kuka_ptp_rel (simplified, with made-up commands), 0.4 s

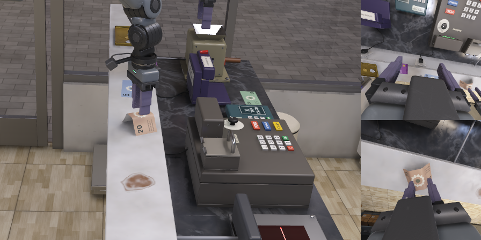R joints -49 130 18 110 -47 11 115, 430 -400 1167, 0 0 -100, 40 -92 0, 34. L joints 60 -21 -9 53 -5 -115 27, 643 -8 1297, 0 0 -100, 0 -100 0, 94. Torso joints 749. Base. Camera 333 -1875 1890, 12 88 -45, 99 -10 8

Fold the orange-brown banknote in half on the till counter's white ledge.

R: PTP_REL {A1 0.06, A2 0.02, A3 0.05, A4 0.10, A5 -0.05, A6 -0.10, A7 0.14}
R: GRIP(94.0)
